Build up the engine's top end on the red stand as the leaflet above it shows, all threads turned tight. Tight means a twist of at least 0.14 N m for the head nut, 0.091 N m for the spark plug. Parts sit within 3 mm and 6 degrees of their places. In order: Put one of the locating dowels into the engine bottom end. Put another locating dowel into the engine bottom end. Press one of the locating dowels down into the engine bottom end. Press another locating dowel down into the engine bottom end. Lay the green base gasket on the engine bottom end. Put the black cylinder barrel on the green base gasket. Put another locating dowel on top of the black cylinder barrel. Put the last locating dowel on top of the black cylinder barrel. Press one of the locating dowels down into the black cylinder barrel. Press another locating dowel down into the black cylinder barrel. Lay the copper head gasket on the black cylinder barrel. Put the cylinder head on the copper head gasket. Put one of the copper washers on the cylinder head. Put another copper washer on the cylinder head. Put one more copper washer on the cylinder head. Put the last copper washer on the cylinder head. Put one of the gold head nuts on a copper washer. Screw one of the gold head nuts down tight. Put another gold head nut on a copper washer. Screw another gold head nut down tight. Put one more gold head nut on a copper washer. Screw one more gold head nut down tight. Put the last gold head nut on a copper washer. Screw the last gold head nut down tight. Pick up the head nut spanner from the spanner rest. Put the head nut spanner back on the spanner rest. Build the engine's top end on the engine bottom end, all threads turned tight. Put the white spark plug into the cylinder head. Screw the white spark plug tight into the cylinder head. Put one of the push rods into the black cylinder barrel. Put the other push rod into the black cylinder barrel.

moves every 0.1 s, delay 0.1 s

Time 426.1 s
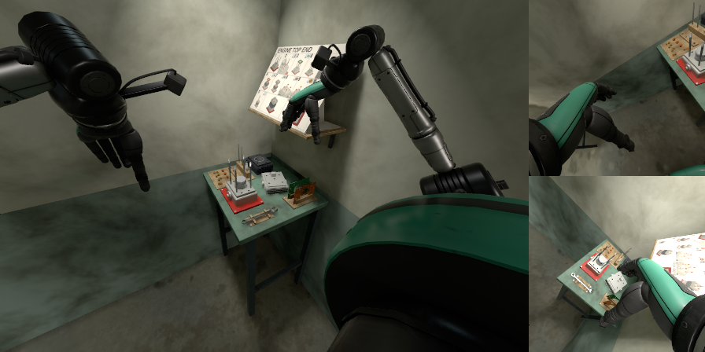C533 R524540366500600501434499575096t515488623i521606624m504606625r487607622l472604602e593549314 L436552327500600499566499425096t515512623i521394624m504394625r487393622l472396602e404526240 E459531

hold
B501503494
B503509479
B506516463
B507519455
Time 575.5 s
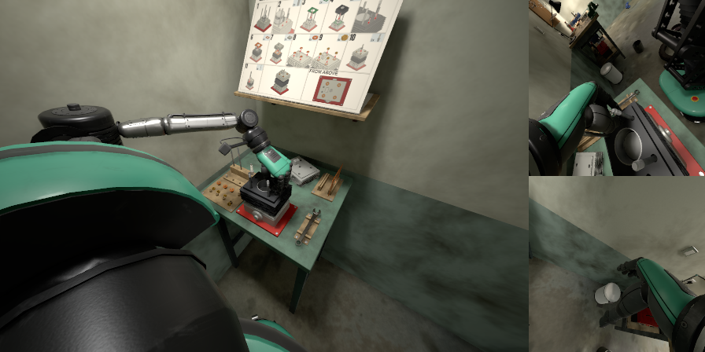C542 R640537214501600500570499571096t515488623i521606624m504606625r487607622l472604602e593546142 L504601344504600498424504565000t515463625i516445626m507456568r490458560l479460554e414538325 E545539

Lt501491498m500500498r500499498
Lt501494498i501506498
Li501505498m500500501r499500500
Lr500501501l500500501
hold
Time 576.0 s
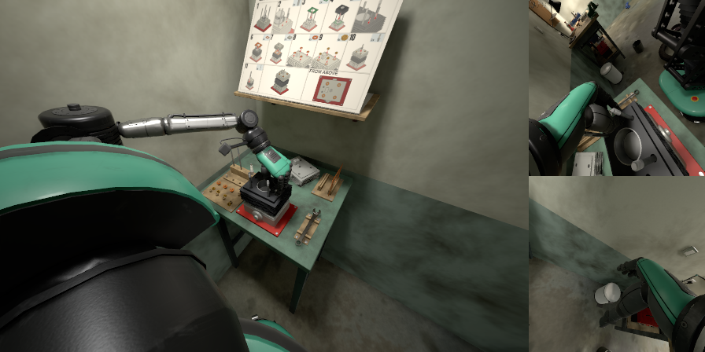C542 R640537214501600500570499571096t515488623i521606624m504606625r487607622l472604602e593546142 L504601344504600498424504565000t515463625i516445626m507456566r490458559l478460553e414538325 E545539

L500499500m500500501r500500501
L500497500
L500495500
L500494500
L500495500
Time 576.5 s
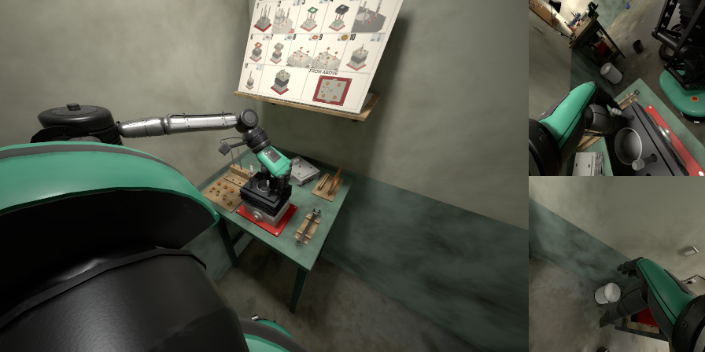C542 R640537214501600500570499571096t515488623i521606624m504606625r487607622l472604602e593546141 L504600344504600498424504565000t515463624i516445626m507456568r490458560l478460554e414538325 E545539

L500497500
L500498500
hold
hold
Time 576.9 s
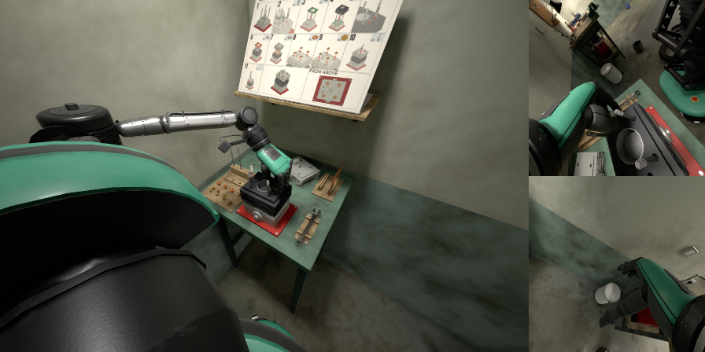C542 R640537214501600500570499571096t515488623i521606624m504606625r487607622l472604602e593546141 L504599344504600498424504565000t515463624i516445626m507456568r490458560l478460554e414537325 E545539

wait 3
L499501500
L499502500
L499503500499500499500
L500504500
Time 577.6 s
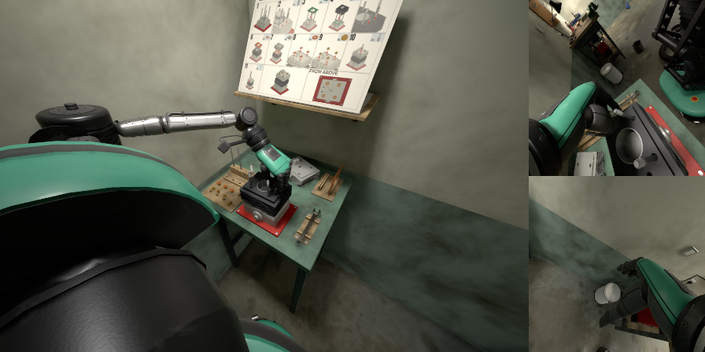C542 R640537214501600500570499571096t515488623i521606624m504606625r487607622l472604602e593546141 L503599344504600498424504565000t515463624i516445626m507456568r490458560l478460554e414537325 E545539

L500504500
L500504500
hold
L499502500
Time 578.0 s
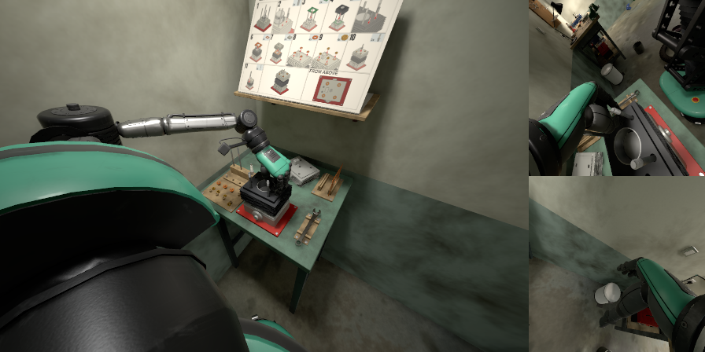C542 R640537214501600500570499571096t515488623i521606624m504606625r487607622l472604602e593546141 L503601344505600497424506565000t515463624i516445626m507456568r490458560l478460554e414538325 E545539

hold
hold
hold
hold
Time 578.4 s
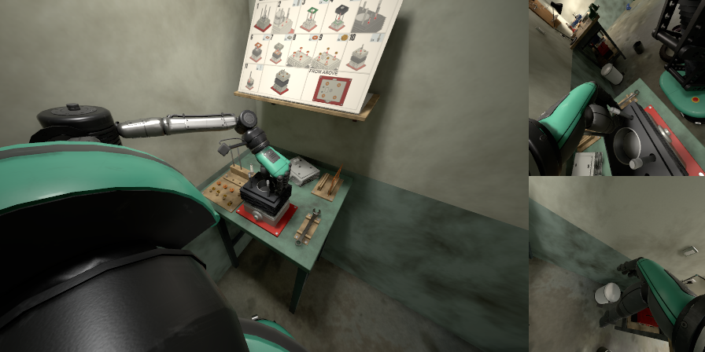C542 R640537214501600500570499571096t515488623i521606624m504606625r487607622l472604602e593546142 L503601344505600497424506565000t515462624i516445626m507456568r490458560l478460554e414538325 E545539

Lt501494498i501507498l501500500
Lt501493498i501508497m500500499
Li501509497r500500499l501500499
Lt502492498m500500498r500500498
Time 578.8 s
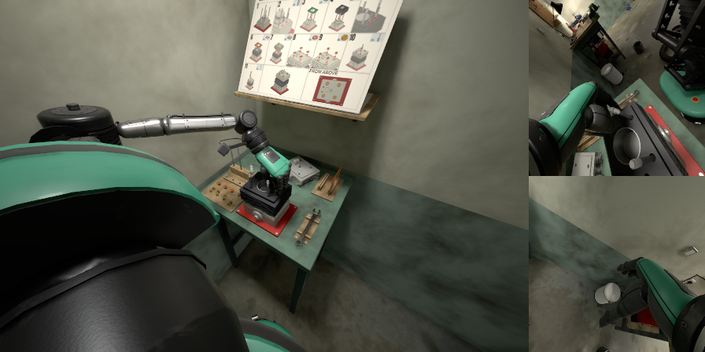C542 R640537214501600500570499571096t515488623i521606624m504606625r487607622l472604602e593546142 L503601344505600497424506565000t515462624i516445626m507456567r490458560l479460554e414538325 E545539

Lt501494498i501507498
Lt500498499i500502499m500500501r500500501
Lt500501500i500499500l500500501
Lt500501500i500499500m500500501
Lt500502500i500498500
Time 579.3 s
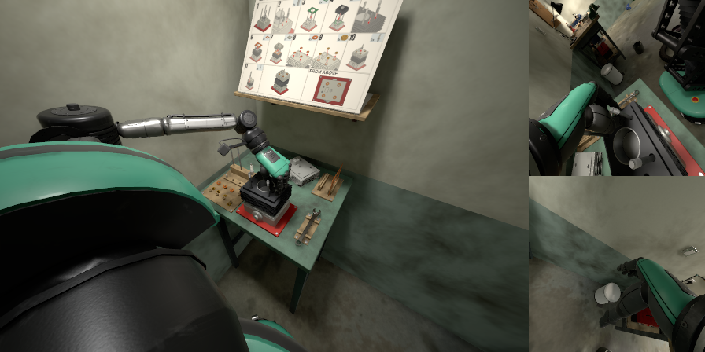C542 R640537214501600500570499571096t515488623i521606624m504606625r487607622l472604602e593546142 L503601344504600497424506565000t515463624i516443626m507456567r490458560l479460554e414538325 E545539

Lt500503500i500498500
Lt500505500i499495500m500500501r500500501l500500501
Lt500503500m500501503r500500502l500500502
Lm500502504r500500503l500500503
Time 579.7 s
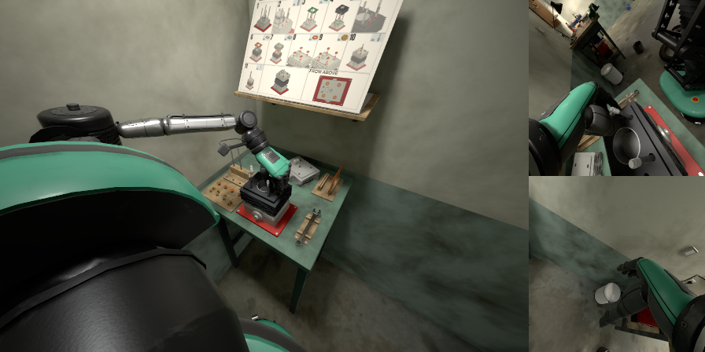C542 R640537214501600500570499571096t515488623i521606624m504606625r487607622l472604602e593546141 L503601344504600497424506565004t515467624i516440626m507456568r490458561l478460555e414538325 E545539

Lm500501504l500500502
Lr500500502l500500502
L500498500m500500502r500500502
L500497500m499499502
L500494500r500501501
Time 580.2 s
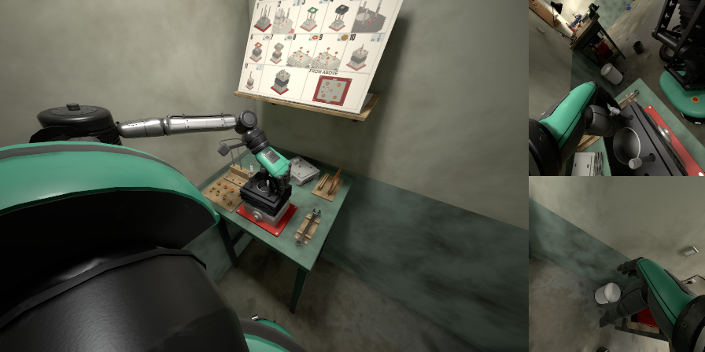C542 R640537214501600500570499571096t515488623i521606624m504606625r487607622l472604602e593546141 L503601344504600497424506565005t515468624i515438626m507457573r490458564l478460558e414538325 E545539

L500492500r500501501l501501501
L500489500
L500488500r500501501
L501490500
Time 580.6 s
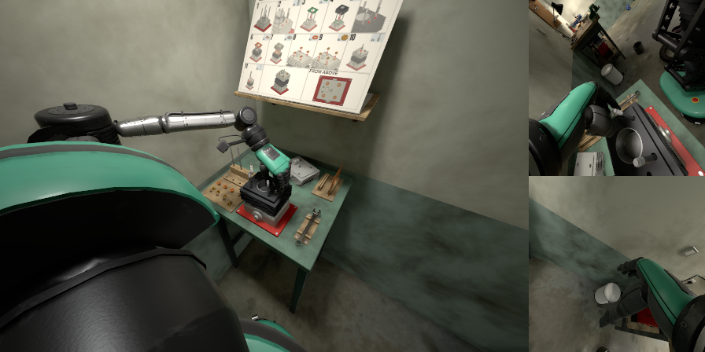C542 R640537214501600500570499571096t515488623i521606624m504606625r487607622l472604602e593546141 L503598344504600497424505565006t515468624i515438626m506456574r490459565l479461559e414537324 E545539

L500493500
L500496499
hold
hold
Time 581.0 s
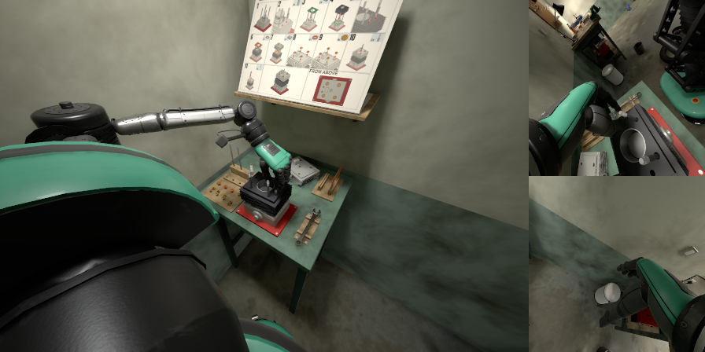C542 R640537214501600500570499571096t515488623i521606624m504606625r487607622l472604602e593546141 L503595344504600497424505565006t515468624i515438626m506456574r490460566l479461559e413537324 E545539

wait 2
L498496504501498500500t501503500i500498499
L495492508502494500500
L490487513504490499500t500502500i500498500
L486484516506487499500
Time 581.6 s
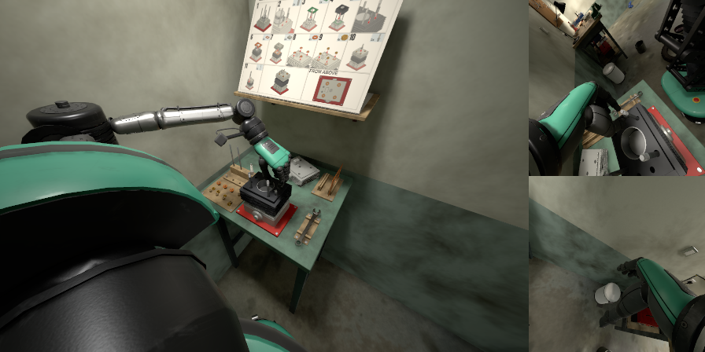C542 R640537214501600500570499571096t515488623i521606624m504606625r487607622l472604602e593546141 L502594345504600498422505562008t515470624i515437625m506456575r490460566l479461559e412536323 E545539

L483484519507484500500
L482487519507483500500
L480492517508483500500
L479496516508483501500
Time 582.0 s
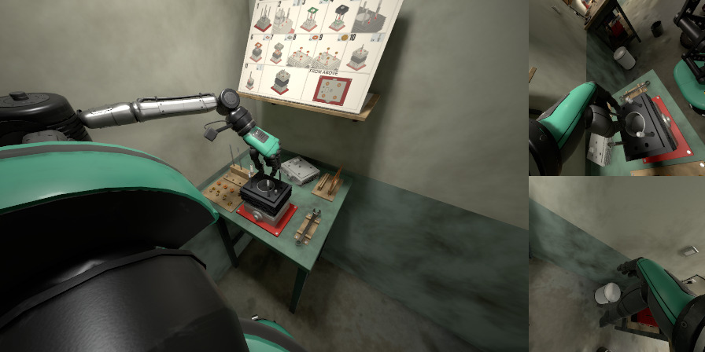C542 R640537214501600500570499571096t515488623i521606624m504606625r487607622l472604602e593546142 L496588353504600508410500545009t515471624i515436626m506456575r490460566l479461559e406529317 E545539

L478501513507483501500
L478506512507483502500
L477511511507483502500
L478513511507483503500
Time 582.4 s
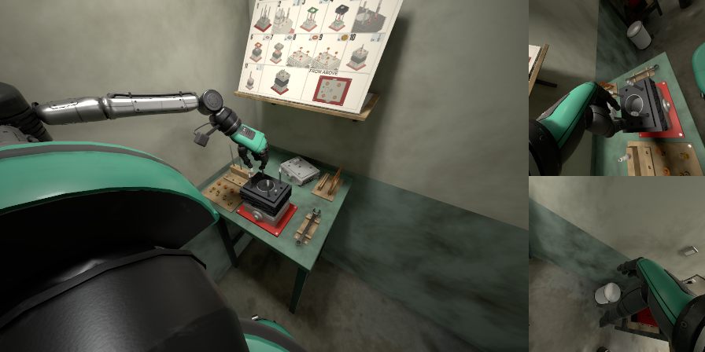C542 R640537214501600500570499571096t515488623i521606624m504606625r487607622l472604602e593546142 L487588359499598519402495521009t515471624i515436626m506456575r490460566l479461559e400523308 E545539

L479515512507484503500
L481515513507484502500e497492491
L483516516507485502500e499493496
L485516517507485502500
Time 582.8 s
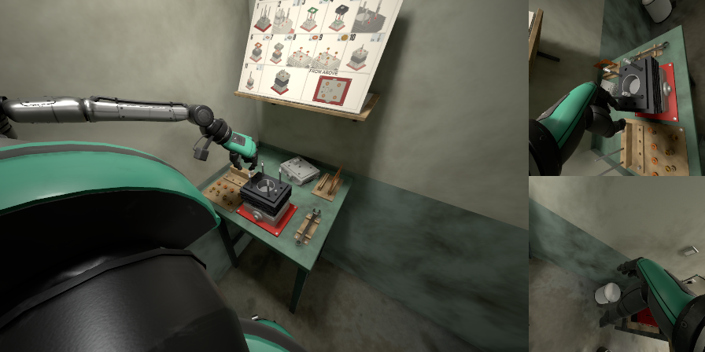C542 R640537214501600500570499571096t515488623i521606624m504606625r487607622l472604602e593546142 L478594365490596527401490497009t515471624i515436626m506456575r490460566l479461559e398518303 E545539

L486518519507486503500
L487519521507486503500
L489519524507486502500
L488520525508486502500
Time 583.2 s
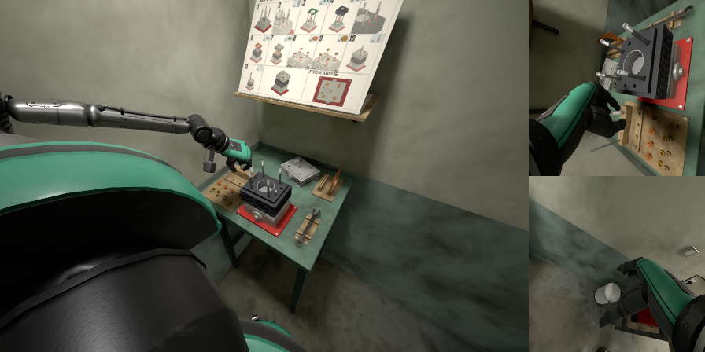C542 R640538214501600500570499571096t515488623i521606624m504606625r487607622l472604602e593546142 L472601373480592534404488476009t515471624i515436626m506456575r490460566l479461559e400516305 E545539

L486521527509486502500
L483522528509486501500
L480523530510486500500
L476525531511485500500
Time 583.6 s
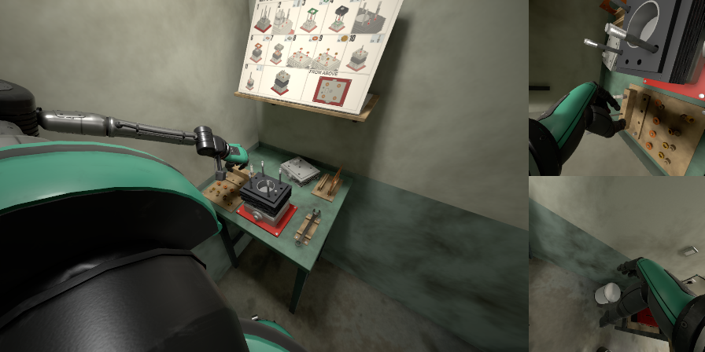C542 R640537214501600500570499571096t515488623i521606624m504606625r487607622l472604602e593546142 L466610384471588539411490456009t515471624i515436626m506456575r490460566l479461559e401522309 E545539

L473526532512485500500
L472526532512486500500
L476526526511489499500
L481525519509492499500
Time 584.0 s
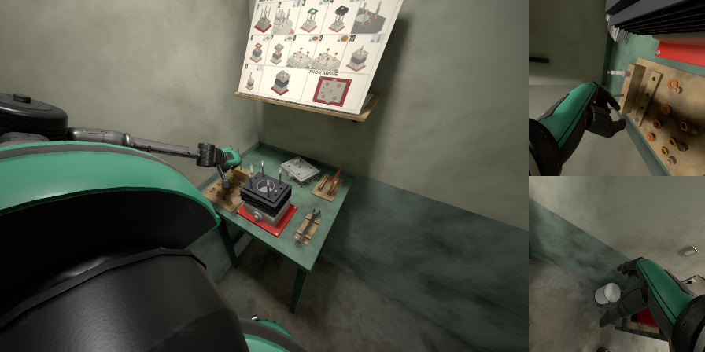C542 R640537214501600500570499571096t515488623i521606624m504606625r487607622l472604602e593546142 L455620397463581545421499438009t515471624i515436626m506456575r490460566l479461559e403530314 E545539

L489520511505495500500
L496515504
hold
L500502500
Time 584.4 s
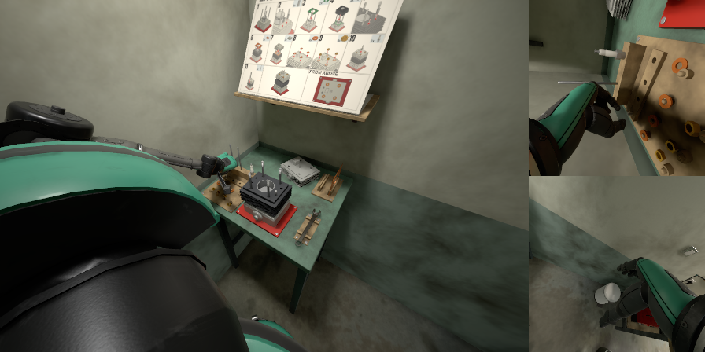C542 R640537214501600500570499571096t515488623i521606624m504606625r487607622l472604602e593546141 L450629402460578549426504433009t515471624i515436626m506456575r490460566l479461559e406535317 E545539

hold
L500500500
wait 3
L500502500
L500504500
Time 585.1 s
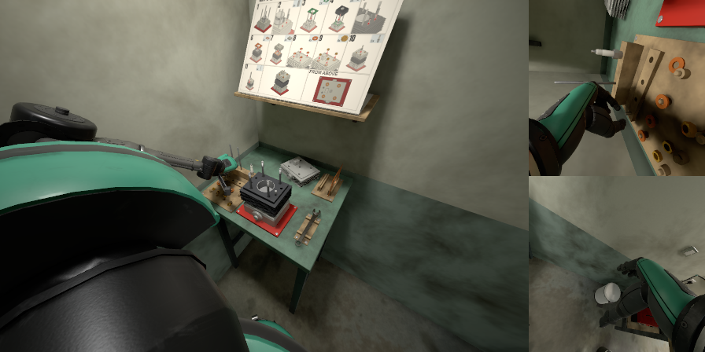C542 R640537214501600500570499571096t515488623i521606624m504606625r487607622l472604602e593546141 L450630402460578549426504433009t515471624i515436626m506456575r490460566l479461559e407535318 E545539

L499508500501500500500
L499510500501501500500
L499509500
L500506500
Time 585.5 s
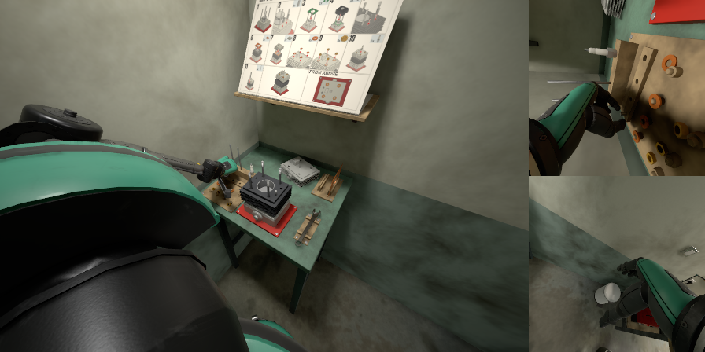C542 R640537214501600500570499571096t515488623i521606624m504606625r487607622l472604602e593546141 L450633402460577550426505433009t515471624i515436626m506456575r490460566l479461559e408537319 E545539

L500503500
hold
hold
Lt500497500i500503500
Lt500495500i500505500
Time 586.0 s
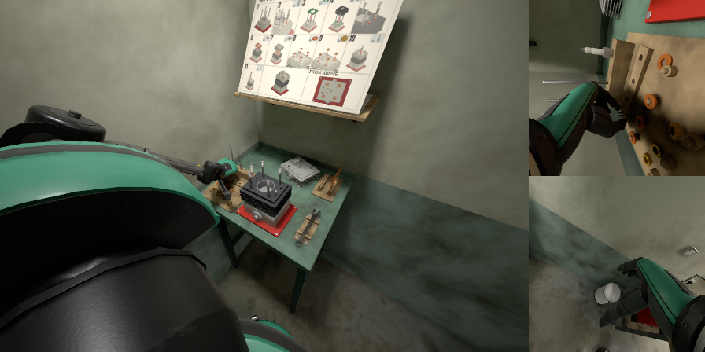C542 R640537214501600500570499571096t515488623i521606624m504606625r487607622l472604602e593546142 L450634402461577550426505433009t515471624i515436626m506456575r490460566l479461559e408537319 E545539

Lt500495500i500505500
Lt500495500i500506500
Lt500496500i501506500
Lt500496500i501506500
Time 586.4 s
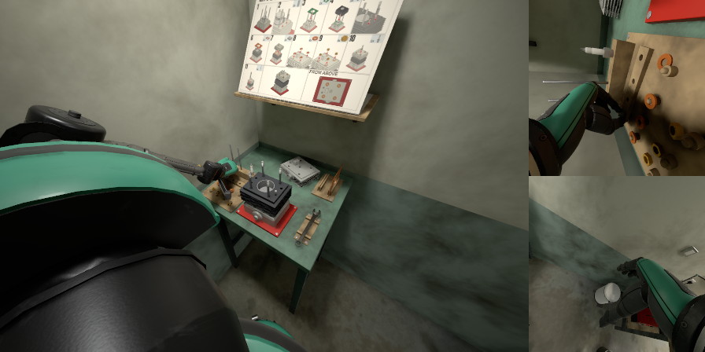C542 R640537214501600500570499571096t515488623i521606624m504606625r487607622l472604602e593546142 L450634402460577550426505433000t515465624i516443626m506456574r490460566l479461559e408537319 E545539

Lt500499500i500502500
Lt501495498i501506497m500500499r500500499
Lt501492497i501508496m501500497r500500497l500500497
L500499500l501500497
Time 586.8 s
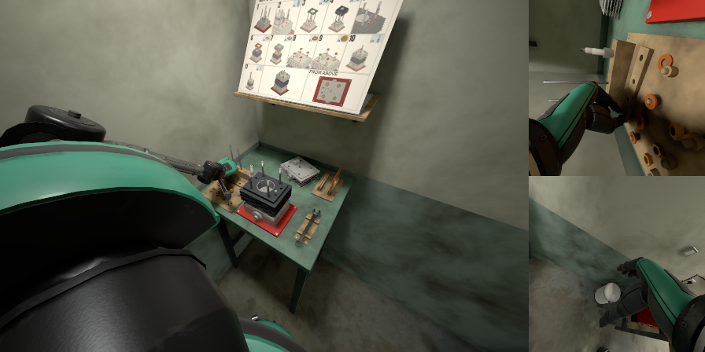C542 R640537214501600500570499571096t515488623i521606624m504606625r487607622l472604602e593546142 L450634402461577550426505433000t515464624i516444626m506456574r490460566l479461559e408537319 E545539

L500496500i502510498m500500497r500500497
L500492500i502510497m500500497r500500497l501499498
L500488500501500499500m500500497r500500497l500500498
L500486500i501508497m500500497r500500497l500500498
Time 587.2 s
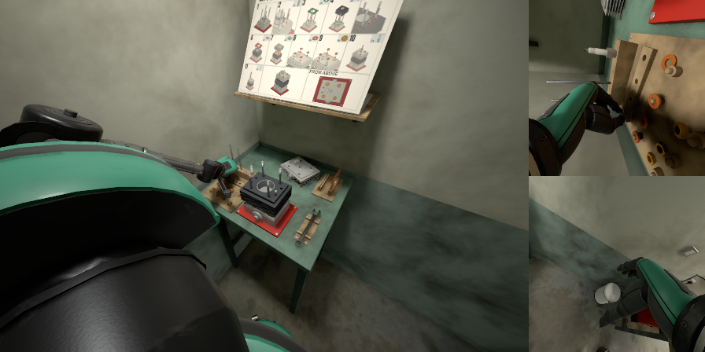C542 R640537214501600500570499571096t515488623i521606624m504606625r487607622l472604602e593546141 L450632402461577550426505433000t515463624i517445626m506456570r490460562l479460555e408537319 E545539

L500485500500500500500
L500488500m500500497r500499498l500499498
L500491500
hold
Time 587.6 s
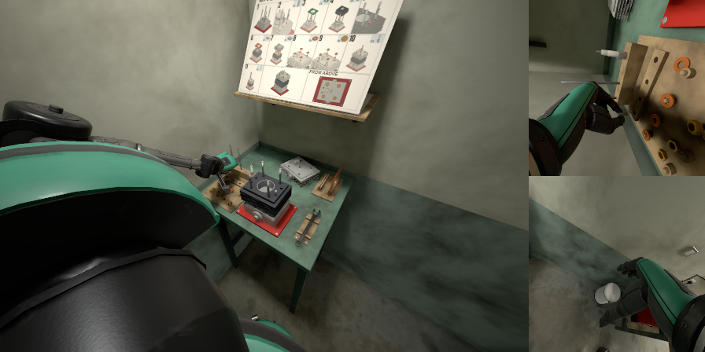C542 R640537214501600500570499571096t515488623i521606624m504606625r487607622l472604602e593546142 L450627402461577550426505433000t515464624i516445626m506456566r490460559l479460553e406534317 E545539

Lm500500499r500499499l500499499
hold
hold
Lr499499499
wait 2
L501491495
L503481490500499500500
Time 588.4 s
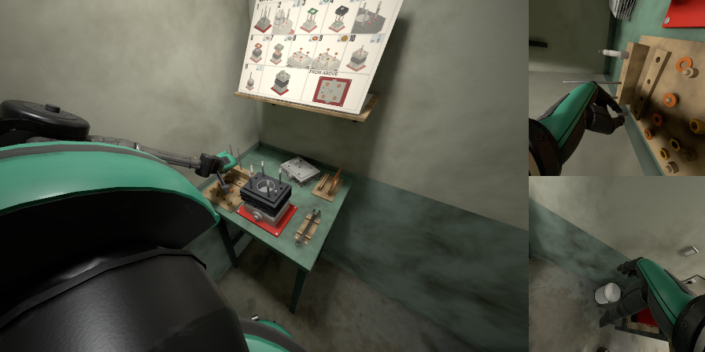C542 R640537214501600500570499571096t515488623i521606624m504606625r487607622l472604602e593546141 L450626402461577550426505433000t515464624i516445626m506456565r490458557l478459552e405534316 E545539

L506469484500498500500e488488484
L510461479499498500500e487486481
L515457477
L519458476499499500500
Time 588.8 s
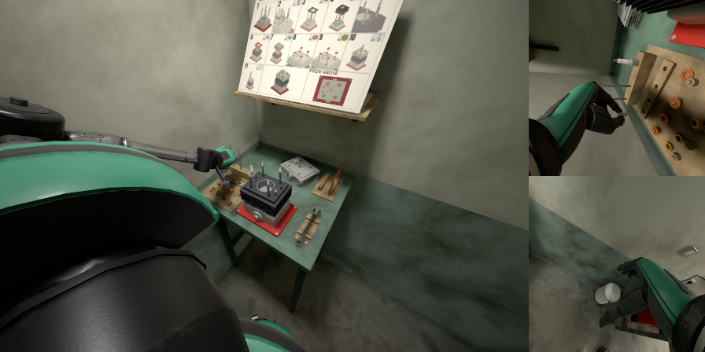C542 R640537214501600500570499571096t515488623i521606624m504606625r487607622l472604602e593546141 L452615396460577549427505432000t515464624i516445626m506456565r490458557l478459552e401529311 E545539

L523462477499498500500
L527464479
L532467480499499501500
L535469480
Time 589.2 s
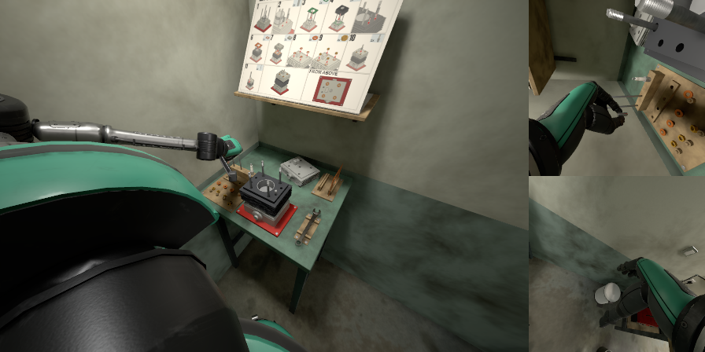C542 R640537214501600500570499571096t515488623i521606624m504606625r487607622l472604602e593546142 L461599387459578547428505430000t515463624i516445626m506456565r490458557l478459552e399524306 E545539

L538472480499499501500
L540475480499499501500
L541478479
L542480477499500501500
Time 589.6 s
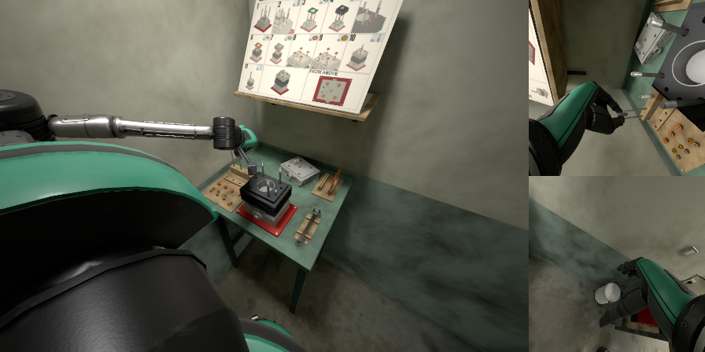C542 R640537214501600500570499571096t515488623i521606624m504606625r487607622l472604602e593546142 L476587378457578546429503429000t515463624i516445626m506456565r490458557l478459552e402527311 E545539

L541483475498500501500t502492498
L541486473498500502500
L540490472
L539495470499499501500
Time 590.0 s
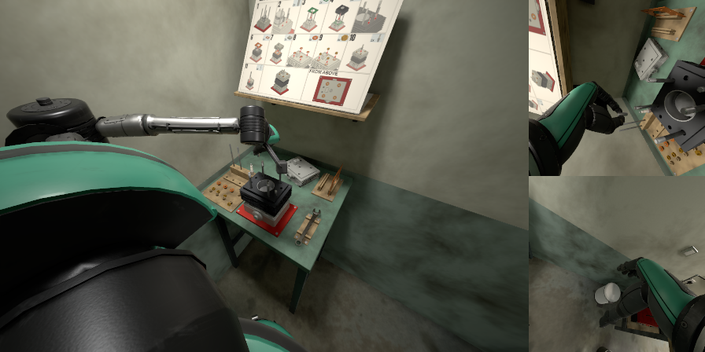C542 R640537214501600500570499571096t515488623i521606624m504606625r487607622l472604602e593546142 L493580368456578545429500429000t515463624i516445626m506456565r490458557l478459552e412535323 E545539

L535503469e542522524
L531511470501498500500e541520520
L521524475503498499500e530518512
L510534482504498497500e515517504
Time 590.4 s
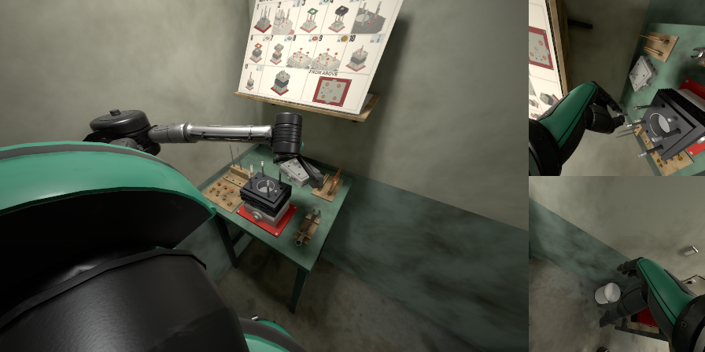C542 R640537214501600500570499571096t515488623i521606624m504606625r487607622l472604602e593546141 L508581356455578544430500428000t515463624i516445626m506456565r490458557l478459552e428545333 E545539

L500538491504498496500e502514498
L495537497503498497500e497510497
L496528500
L498517500
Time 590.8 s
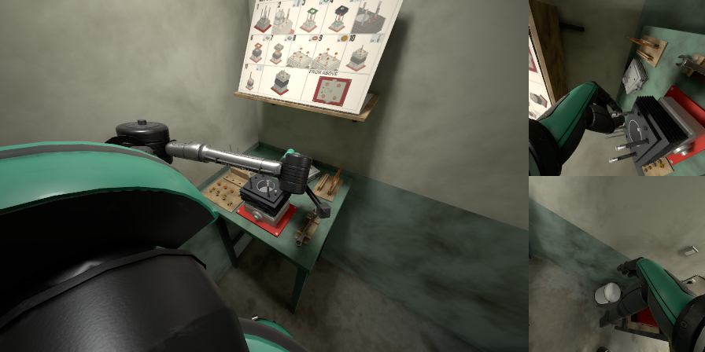C542 R640537214501600500570499571096t515488623i521606624m504606625r487607622l472604602e593546142 L510595351457577546433507426000t515463624i516445626m506456565r490458557l478459552e432550334 E545539

L500507500
hold
L500500500
hold
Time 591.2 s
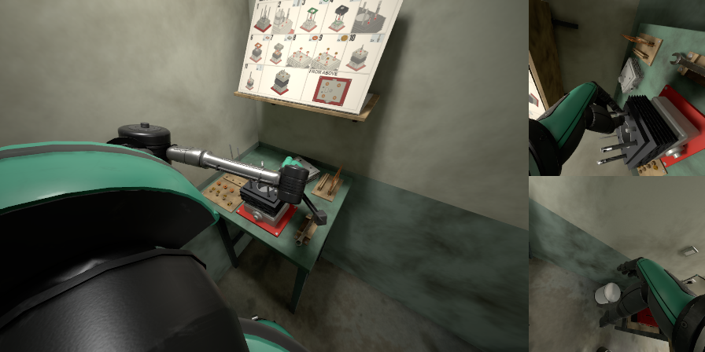C542 R640537214501600500570499571096t515488623i521606624m504606625r487607622l472604602e593546142 L509599351457577547433507426000t515463624i516445626m506456565r490458557l478459552e432551334 E545539

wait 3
L500500500
L499501501
L499503501
L499503501
L500503500
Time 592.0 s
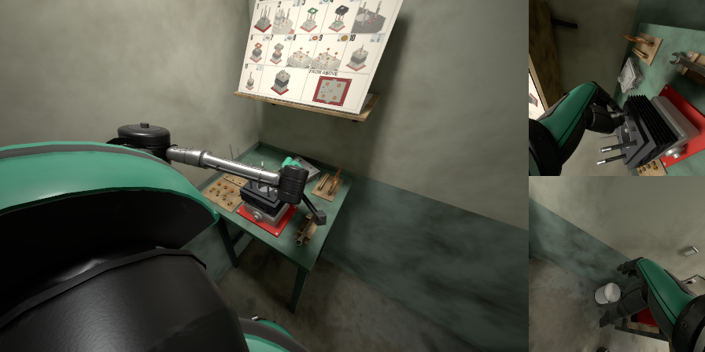C542 R640537214501600500570499571096t515488623i521606624m504606625r487607622l472604602e593546141 L509600351457577546433507426000t515463624i516445626m506456565r490458557l478459552e432551333 E545539

L500503500
L500503500
hold
hold
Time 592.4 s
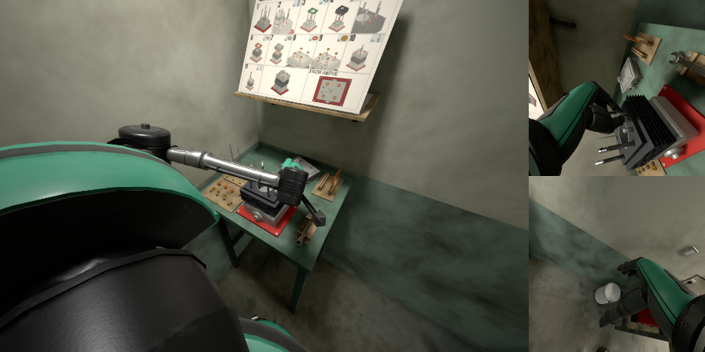C542 R640537214501600500570499571096t515488623i521606624m504606625r487607622l472604602e593546142 L509601352457577547433507426000t515463624i516445626m506456565r490458557l478459552e432552334 E545539

hold
hold
hold
L500500500
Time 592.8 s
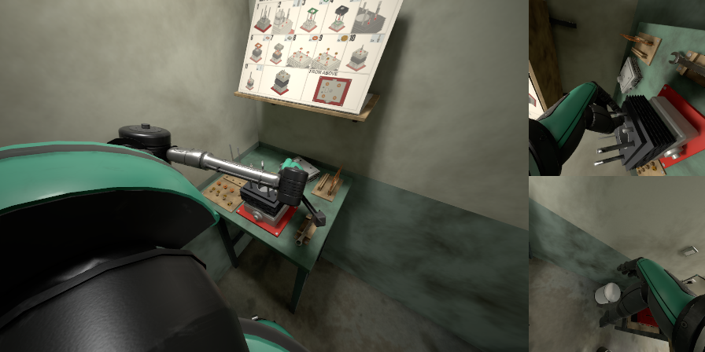C542 R640537214501600500570499571096t515488623i521606624m504606625r487607622l472604602e593546142 L509601352457577547433507426000t515463624i516445626m506456565r490458557l478459552e432552333 E545539

L500499500
L500497500
L500496500
L500495500
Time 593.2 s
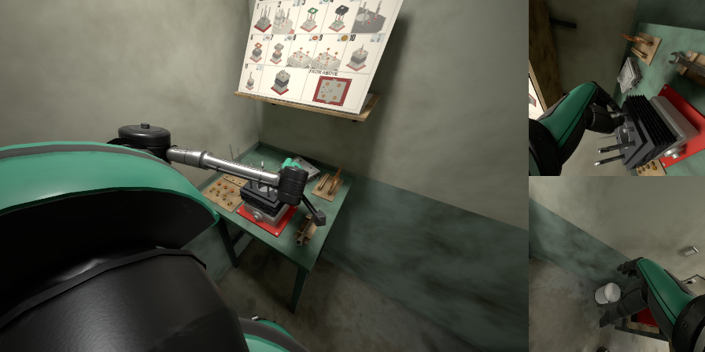C542 R640537214501600500570499571096t515488623i521606624m504606625r487607622l472604602e593546141 L509601351457577546433507426000t516463624i516445626m506456565r490458557l478459552e432552333 E545539

L500495500
hold
hold
hold
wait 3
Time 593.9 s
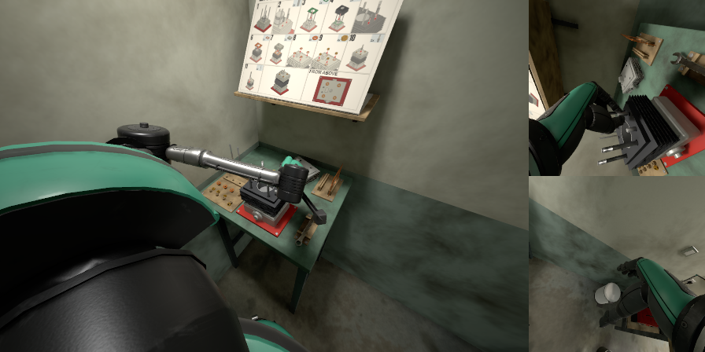C542 R640537214501600500570499571096t515488623i521606624m504606625r487607622l472604602e593546141 L509599352457577547433507426000t516463624i516445626m506456565r490458557l478459552e431551333 E545539

L500500499499500501500
L500501499
L500502500499500501500
L499504500
L500504500
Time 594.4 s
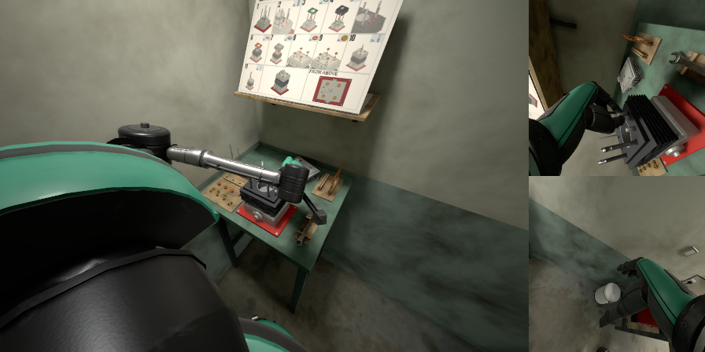C542 R640537214501600500570499571096t515488623i521606624m504606625r487607622l472604602e593546141 L509600351456577546433505426000t516463624i516445626m506456565r490458557l478459552e432551334 E545539

L500503500
L500502500
L500502500
hold
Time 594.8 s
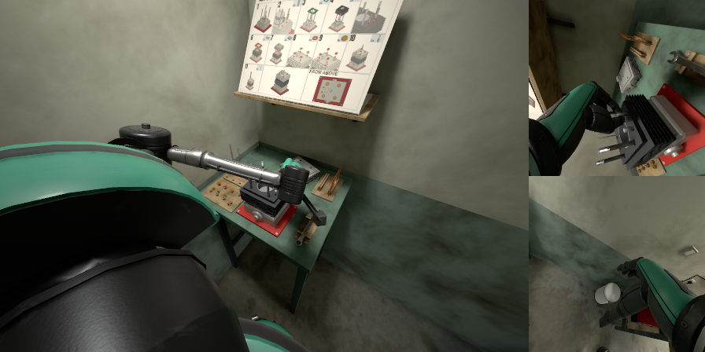C542 R640537214501600500570499571096t515488623i521606624m504606625r487607622l472604602e593546142 L509601351456577546433505426000t515463624i516445626m506456565r490458557l478459552e432552334 E545539

hold
hold
hold
hold
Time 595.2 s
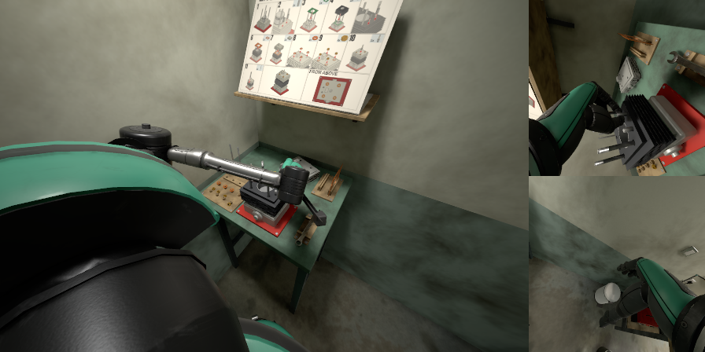C542 R640537214501600500570499571096t515488623i521606624m504606625r487607622l472604602e593546142 L509601351456577546433505426000t515463624i516445626m506456565r490458557l478459552e432552334 E545539

Lt501496499i500504499
Lt499500500i500501500
Lt500501500i500499500
Lt500502500i500499500
Lt501502500i500498500
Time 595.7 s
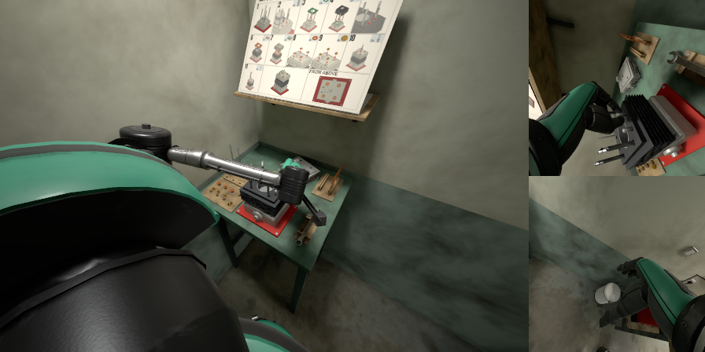C542 R640537214501600500570499571096t515488623i521606624m504606625r487607622l472604602e593546142 L509601351456577546433505426000t514464624i516444626m506456565r490458557l478459552e432552334 E545539

Lt501503500i500497500
Lt501504500i500495499m500501503r500501502l500501502
Lt500502500i499496499m500502504r501503503l500500503
Lm500502504r500501506l500500504
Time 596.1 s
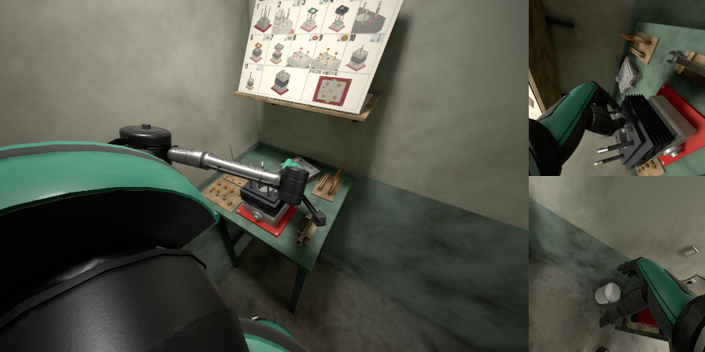C542 R640537214501600500570499571096t515488623i521606624m504606625r487607622l472604602e593546142 L509601351456577545433505426005t515468624i516440625m506457567r490459558l478459553e432552333 E545539

Lm500501504l500500503
Lm500500502r500500503
L500498500m500500502r500500502l501502503
L500495500m500499502r500500502l501502503
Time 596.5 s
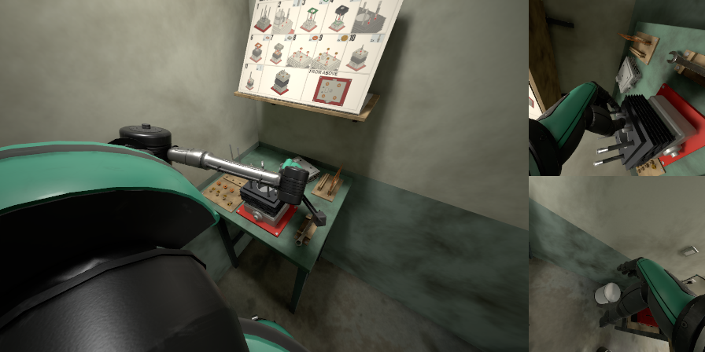C542 R640537214501600500570499571096t515488623i521606624m504606625r487607622l472604602e593546141 L509601351456577545433505426005t515468624i515438625m507458571r490460563l478459557e432552333 E545539

L500492500r500500502
L499490500500500501500m500499502
L499489500
L500489500
